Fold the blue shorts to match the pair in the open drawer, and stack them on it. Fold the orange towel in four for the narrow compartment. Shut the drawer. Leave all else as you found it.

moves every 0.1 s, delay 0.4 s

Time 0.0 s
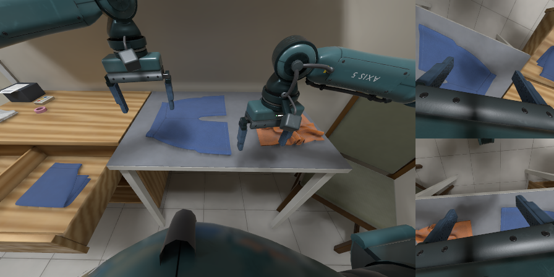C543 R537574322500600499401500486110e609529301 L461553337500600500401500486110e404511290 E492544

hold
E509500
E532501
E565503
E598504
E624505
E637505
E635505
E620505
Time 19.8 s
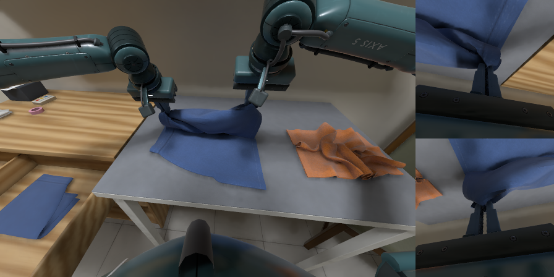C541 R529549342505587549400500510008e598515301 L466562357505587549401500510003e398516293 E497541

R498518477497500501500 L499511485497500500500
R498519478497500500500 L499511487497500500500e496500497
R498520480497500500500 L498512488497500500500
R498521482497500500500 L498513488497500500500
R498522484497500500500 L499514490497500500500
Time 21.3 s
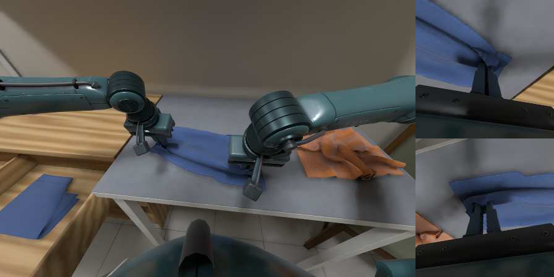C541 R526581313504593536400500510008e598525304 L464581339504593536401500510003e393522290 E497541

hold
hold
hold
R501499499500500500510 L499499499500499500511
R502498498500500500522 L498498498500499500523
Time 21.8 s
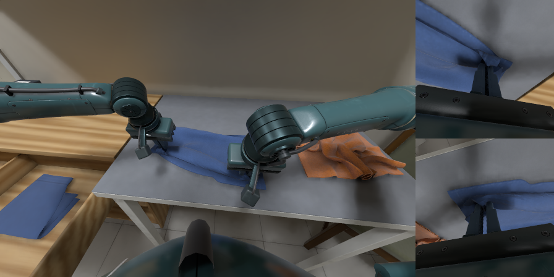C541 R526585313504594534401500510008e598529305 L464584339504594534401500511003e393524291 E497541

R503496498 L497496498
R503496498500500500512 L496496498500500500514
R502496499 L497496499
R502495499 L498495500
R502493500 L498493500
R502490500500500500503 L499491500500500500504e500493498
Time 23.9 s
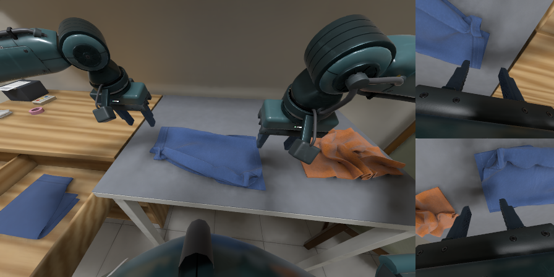C541 R540561317503595532400500510054e612522292 L451561341504595532401500510055e387518282 E497541

R511498508e505499493 L489499505499500500500
R506500504 L495499502
R502500501500500500503
L500500501
hold
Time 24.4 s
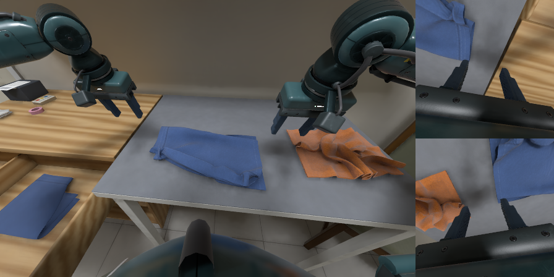C541 R550558324502596529400500510058e618525285 L441558346503595530401500510059e384517279 E497541

hold
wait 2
B498500500
B491504500
B479512500
B466520500
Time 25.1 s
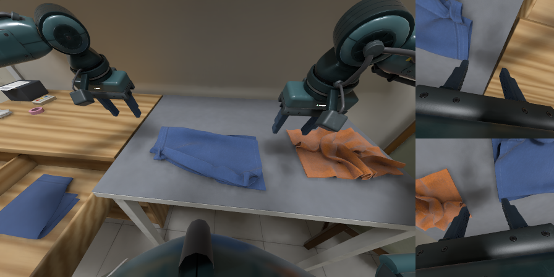C541 R551558325502596529400500510061e619524284 L440558346503595530401500510059e384518279 E497541

B458524500
B456524500
B461522500
B473516500
B487507500
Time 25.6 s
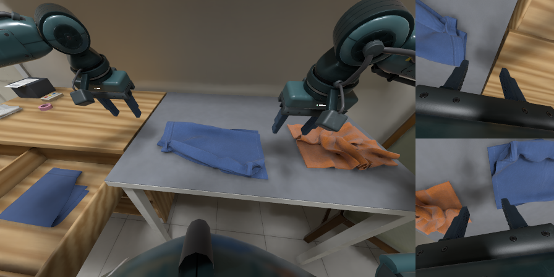C541 R551558325502596529400500510061e620524287 L440558346503596529401500510059e386518282 E497541

hold
hold
hold
hold
hold
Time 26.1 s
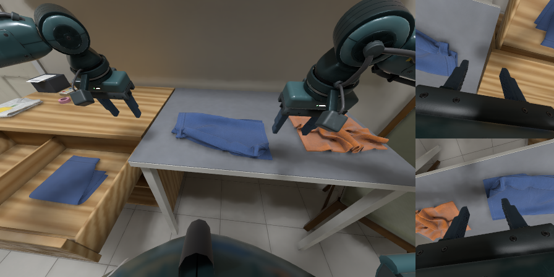C541 R551558325503595530400500510061e619524285 L441558346504595530401501510059e385518279 E497541

hold
R500496500e500496500 L500496500e500496500
R500489500e500489500 L500489500e500489500
R500481500e500482500 L500481500e500482500
R500475500e499478500 L500475500e500478500
R500474500e499477501 L500474500e501477500
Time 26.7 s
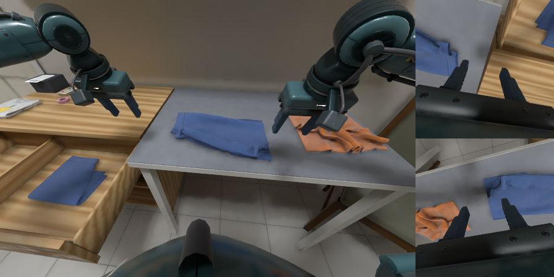C541 R551558325502596529400500510061e619524284 L440558346503595530401500510059e384518279 E497541

R500477500e500478500 L500477500e500478500
R500480500e500479500 L500480500e500479500
R500484500e501481500 L500484500e499481500
R500491500e501487499 L500491500e499487500
hold
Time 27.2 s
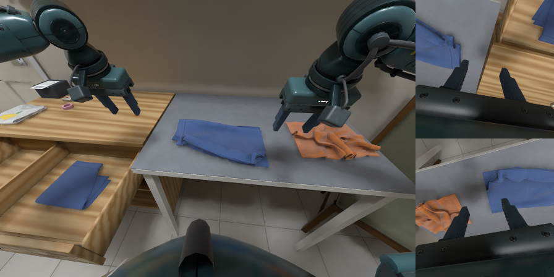C541 R551556325502596529400500510061e618524284 L440556346503595530401500510059e384517279 E497541

hold
hold
hold
R500500500500501500500 L501500500500501500500
R500502501500503501500 L502502501500503501500
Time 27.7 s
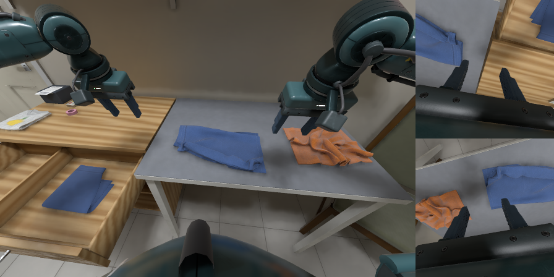C541 R551558325502596529400500510061e619524284 L440558346503595529401500510059e384517279 E497541

R499505503499506501500 L505505502499507501500
R499507504498509501500 L507507503499509501500
R499509504498512502500 L508509505498512502500
R499510504499514503500 L509511505498514503497
R498512505498515503500 L510512505498515503500
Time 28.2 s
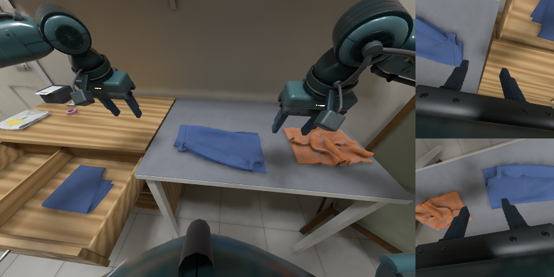C541 R551559325503596529401499513061e619524284 L441558347504596529401499514059e384518279 E497541

R498512506498516502497 L511512505498516503496
R498512506498517502500 L511512506498516503500
R498513506498517503500 L512512506498516502500
R498513506498516503500 L511513506498516502500e510503511
R498512506498516503500 L511513506498517503497e510501510
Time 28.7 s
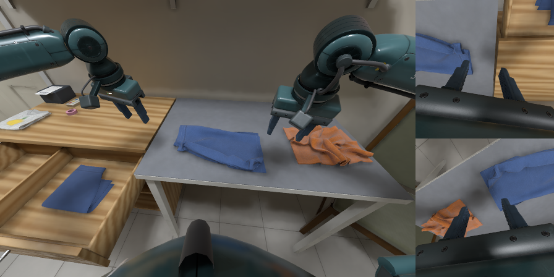C541 R550564328505597524407496537061e617525287 L446564349506597524407496538053e387520284 E497541

R497512505498517503500 L511513505498517503500
R497512505498517503500 L511512505498516503500
R498512506498516503500 L511512506498516503500
R498513506498516503500 L511512506498517503497
R497513506498517503500 L511513506498517503500
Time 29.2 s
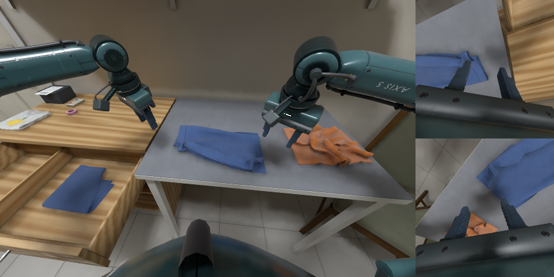C541 R549572331508598518424494564058e614528291 L452571352508598518424494565050e393522290 E497541

R497513505498517503500 L510513506498516503500
R498512505498516503500e497501503 L510512506498516503500
R498512506498516503497 L511512506498517503497
R497512506498517503497 L511512506498517503500
R497513506498517503500 L511513506498516503500
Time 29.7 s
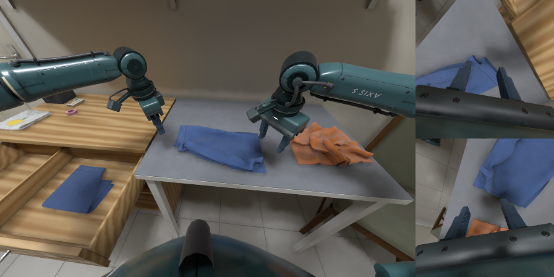C541 R548579334507599511448494585058e611530294 L458578355507599511448494585047e399525296 E497541

R497512506498516503500 L510512506498516503500e517502509
R497512506498516503500 L510512505498516503497
R497512505498515503500 L510511506498516502500
R498511505498514503500 L509512505498515502500
R498509504498513502500 L508509505499512502500
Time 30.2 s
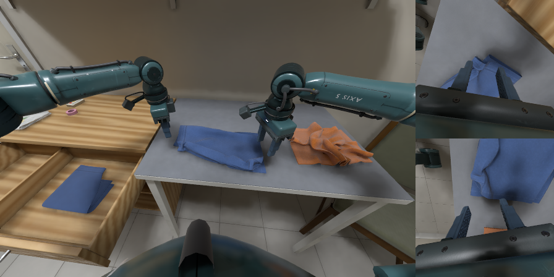C541 R546585337505600505478496597055e609532296 L464585359504600505477496597044e408529302 E497541

R498507503499510502500 L506507504499510502500
R499505503499507501500 L504505503499507502500
R500503502499504501500 L503503501500504501500
R499502500500502500500 L501502501
hold
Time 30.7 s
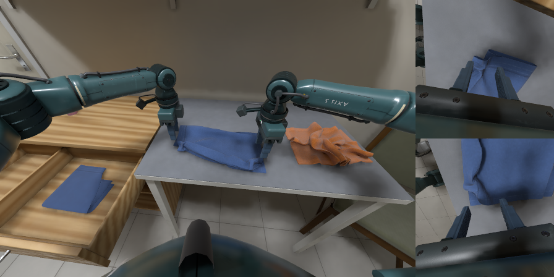C541 R545591339501600501504499600055e608535298 L469591361501600501504499600041e416531306 E497541

R500500500 L500500500500500500500
hold
hold
hold
R495500500 L500500500500500500497
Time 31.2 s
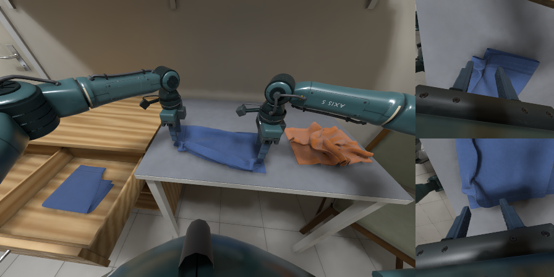C541 R545592340500600500510500599055e607536299 L470592362500600500510500600041e419532307 E497541

R490500501500500500495 L500500501
R482501503 L501500501
R477502504500500500492 L502501501
R475503504 L502501501
R475504503 L501501501
R478505503500500500497 L501502501
R482506503500500500497 L501503501500500500497
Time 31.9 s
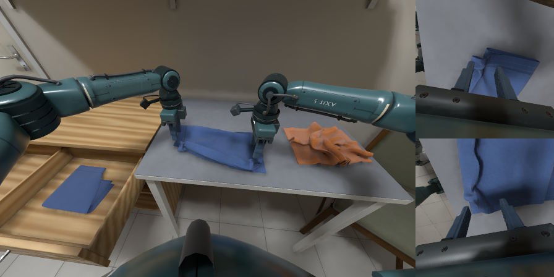C541 R539593341500600500510500600055e604536301 L470592362500600500510500600038e419532307 E497541

R487507502 L501503501
R491507501 L501504500
R494508501 L500506500
R496510501 L500508500
R498512500 L500511500
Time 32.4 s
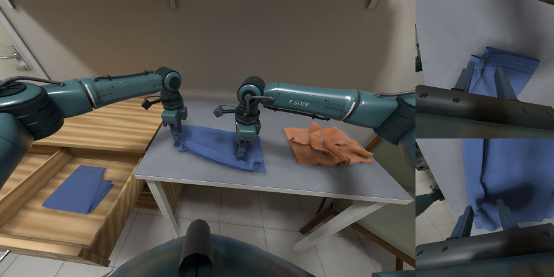C541 R527595342501600500510500599044e595537307 L471593363500600500510500600035e420533307 E497541

R499512500e500503500 L500513500
R499513500e500501500 L500515500
R499513501 L500514500
R499510501 L500511500
R500507500 L500507500
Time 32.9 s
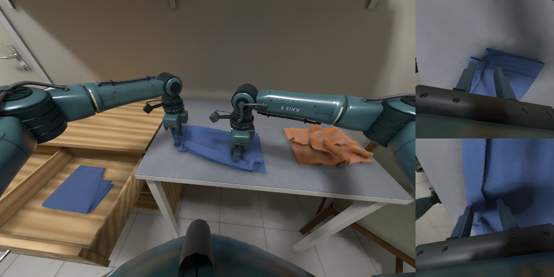C541 R525601343500600500510500599044e592540309 L471598363500600500510500600035e420535307 E497541

L500504500
R500501500
hold
hold
R500500499500500500494 L500500500500500500495
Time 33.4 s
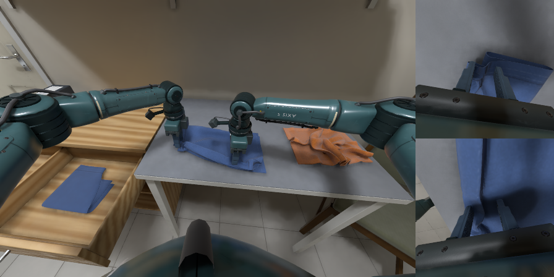C541 R525606343500600500510500599044e591541309 L471603363500600500510500600035e421538308 E497541

R500500498500500500488 L500500500500500500490
hold
R500501499500500500493 L500500500500500500495
R500501498
R500500498500500500494 L500500500500500500495
R499500499
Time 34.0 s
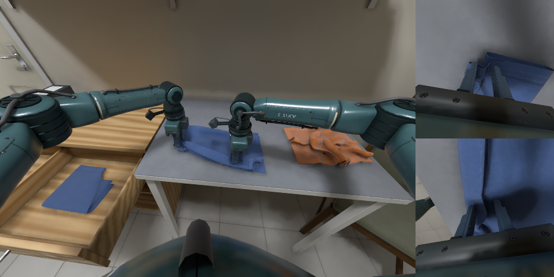C541 R525606343500600500510500599034e591541309 L471604363500600500510500600028e421538308 E497541

R499500499500500500494 L500500500500500500495
R500501498
R500501498500500500496 L500500500500500500497
hold
R500500498500500500495 L500500500500500500495
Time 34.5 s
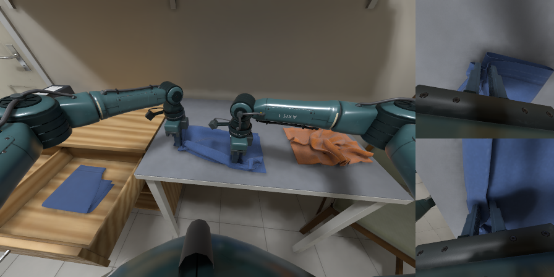C541 R525606342500600500510500599019e592542309 L471604363500600500510500600015e421538308 E497541

R500500498
R500500499
hold
hold
hold
